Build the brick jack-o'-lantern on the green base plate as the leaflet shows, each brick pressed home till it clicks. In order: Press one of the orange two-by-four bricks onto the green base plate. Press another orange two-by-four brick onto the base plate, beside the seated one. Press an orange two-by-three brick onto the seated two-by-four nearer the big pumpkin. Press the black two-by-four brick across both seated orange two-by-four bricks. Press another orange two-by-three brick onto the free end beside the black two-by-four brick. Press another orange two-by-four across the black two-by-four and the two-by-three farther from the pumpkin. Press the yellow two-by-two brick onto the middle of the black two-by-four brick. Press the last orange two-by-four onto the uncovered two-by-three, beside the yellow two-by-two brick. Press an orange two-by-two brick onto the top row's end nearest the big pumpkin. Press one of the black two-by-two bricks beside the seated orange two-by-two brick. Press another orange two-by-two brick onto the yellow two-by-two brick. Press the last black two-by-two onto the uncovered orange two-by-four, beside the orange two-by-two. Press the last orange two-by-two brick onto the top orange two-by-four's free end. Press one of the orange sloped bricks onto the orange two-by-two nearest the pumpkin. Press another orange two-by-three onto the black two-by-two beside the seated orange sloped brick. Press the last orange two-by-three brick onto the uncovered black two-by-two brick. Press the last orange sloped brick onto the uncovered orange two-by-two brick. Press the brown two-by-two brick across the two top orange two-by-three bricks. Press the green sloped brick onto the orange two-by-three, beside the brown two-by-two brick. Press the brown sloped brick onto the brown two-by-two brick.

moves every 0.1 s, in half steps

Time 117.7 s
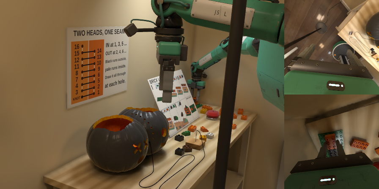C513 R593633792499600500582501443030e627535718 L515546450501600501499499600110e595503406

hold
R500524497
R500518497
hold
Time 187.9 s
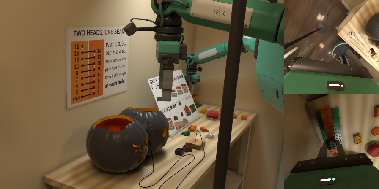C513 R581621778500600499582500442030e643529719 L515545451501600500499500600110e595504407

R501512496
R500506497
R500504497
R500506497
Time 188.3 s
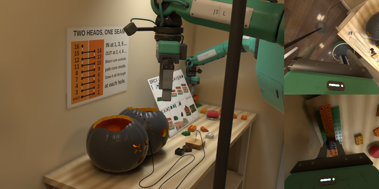C513 R581623778500600499582500442030e641529719 L515545451501600500499500600110e595504407

R501508499
R501514499
R501520499
R501522499
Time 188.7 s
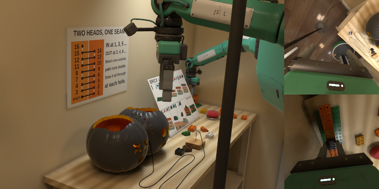C513 R581625778499600499582500442030e640529719 L515545450501600500499500600110e595504407

R501522499
hold
R501516499
R503510500
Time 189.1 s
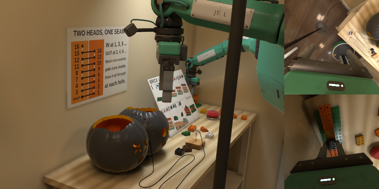C513 R581625778499600500582500442030e639529719 L515546450501600500499500600110e595504407

R501508499
hold
hold
hold
R501500501
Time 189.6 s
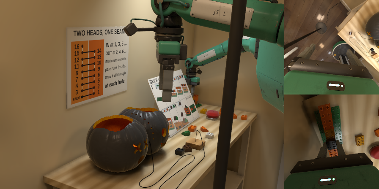C513 R581625778499600499582500442030e640529719 L515545450501600500499500600110e595504407

hold
hold
hold
R501498499
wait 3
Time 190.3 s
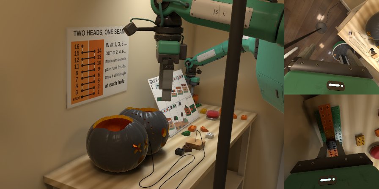C513 R581625778499600499582500442030e640529719 L515545451501600500499500600110e595504407

R501498499500500500519
hold
hold
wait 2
R503496497
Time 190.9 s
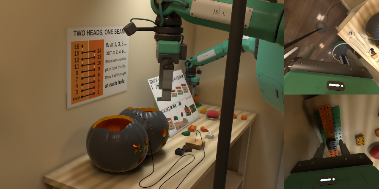C513 R581625778500600499582500442049e640529719 L515545451501600500499500600110e595504407

R504498496
R505486494
R507468495
R522462485500506500500
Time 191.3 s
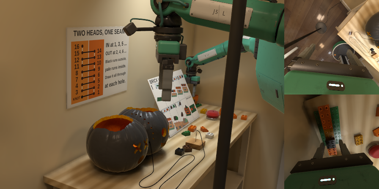C513 R581622778500600499582500442049e643529719 L515545451501600500499500600110e595504407

R548468465500518500500
R570476453500530500500
R581484447500536500500e601496479
R585492443500536500500e602494472
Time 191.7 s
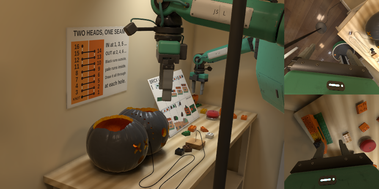C513 R595617769500600500569500427049e663527716 L515545451501600500499500600110e595504407

R584496441499538501500e596492469
R584498441499538501500e588486464
R587498441500538500500e586484460
R587498441500538500500e582482456
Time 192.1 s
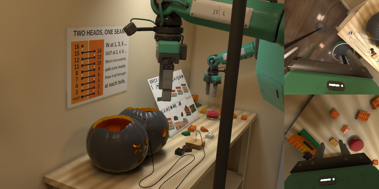C513 R613616756499600500545501411049e684525708 L515545451501600500499500600110e595504407

R587498441500538500500e576478453
R585498443500538500500e574482449
R585498443500538500500e569482446
R585504443499538501500e567480442
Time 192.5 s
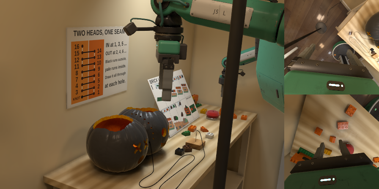C513 R632616743499600501517501401049e701520696 L515545451501600500499500600110e595504407

R585506443497538500500e561476442
R583516446499536499500e535450459
R578534447500536500500e506428479
R563546458500538500500e483432501
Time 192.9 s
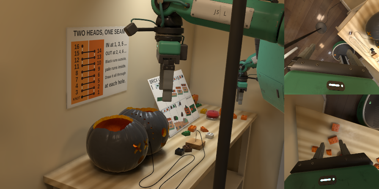C513 R650621731500600501488501401049e709510687 L515545451501600500499500600110e595504407

R547554470500538500500e467454521
R529554480500536500500e459476533
R515546492500536500500e456488536
R507528498500526500500e469494525
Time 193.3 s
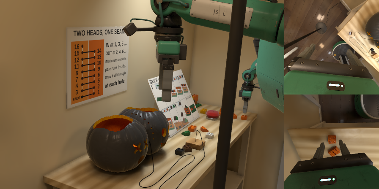C513 R657632727500600501460501408049e701503693 L515545451501600500499500600110e595504407

R504510498e484498512
R503500497500502500500
R501498499
hold
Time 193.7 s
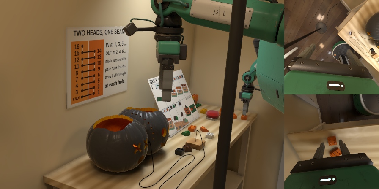C513 R657634726500600501456501410049e699502694 L515545451501600500499500600110e595504407

hold
hold
R500502503
hold
hold
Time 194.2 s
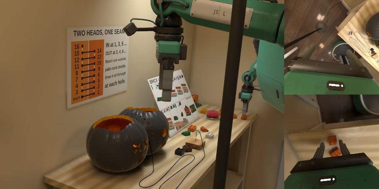C513 R657634727500600501456501410049e699503695 L515545451501600500499500600110e595504407

R501500499
R500506497
R498512496500502500500
R498522496
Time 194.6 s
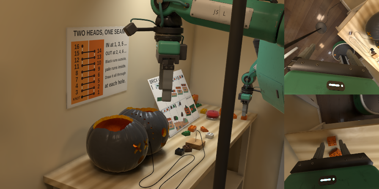C513 R656636726500600501455501411049e698504695 L515545451501600500499500600110e595504407

R500528497
R503522500
R501514501
hold
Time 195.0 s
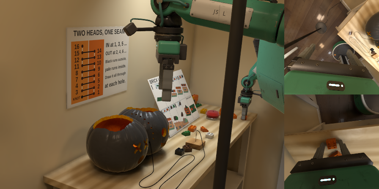C513 R656641726500600501455501411049e696507698 L515545451501600500499500600110e595504407

R501500499
R501498499500500500460
R501498499500500500460
R503498500500500500460
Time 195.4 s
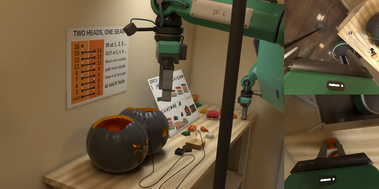C513 R656641726501600501455501411031e696507698 L515545451501600500499500600110e595504407

R503500500499500501490
R501500499499500501490
R500498500500500500490
hold
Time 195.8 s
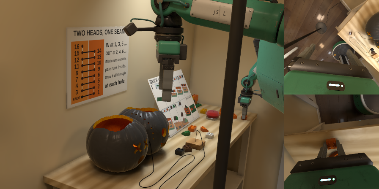C513 R656641726500600500455500411030e696507698 L515545451501600500499500600110e595504407

hold
R503500500
hold
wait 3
R501492499e508498494
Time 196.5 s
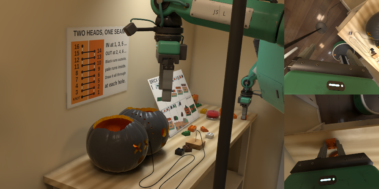C513 R656641726500600500455500411030e696507698 L515545451501600500499500600110e595504407

R501482499
R500466500
R495452506501496501500
R477440519501484501500e508474486
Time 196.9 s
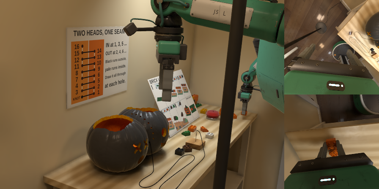C513 R655632728500600501458501409030e698503695 L515545451501600500499500600110e595504407

R459438533500472500500e500484494
R441446549500464500500e485498511
R429460562500460500500e470510527
R422472567500458500500e461524537
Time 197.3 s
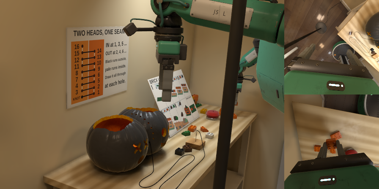C513 R641621739500600501485501401030e695502697 L515545451501600500499500600110e595504407

R419482570500458500500e455532540
R419486570500458500500e448536542
R418486569501458501500e442536542
R418488569501458501500e439536539
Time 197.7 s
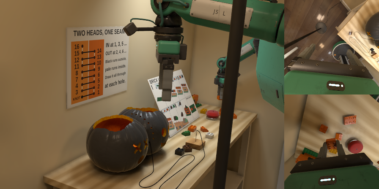C513 R623618755499600500517500402030e684509706 L515545451501600500499500600110e595504407

R418488569501458501500e435538538
R418488569500458500500e429540536
R419488567500458500500
R419488567501458501500
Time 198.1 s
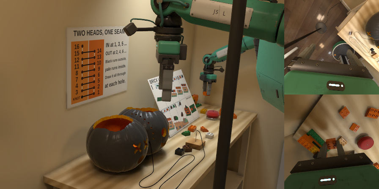C513 R604616770499600499548500412030e668518714 L515545451501600500499500600110e595504407

R423490566501458501500
R429494560501458501500
R439498552501458501500
R455504537500460500500
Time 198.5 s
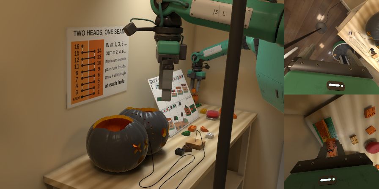C513 R589616783498600498573500432030e649524719 L515545451501600500499500600110e595504407

R473508524503464500500
R489506512503478500500
hold
hold
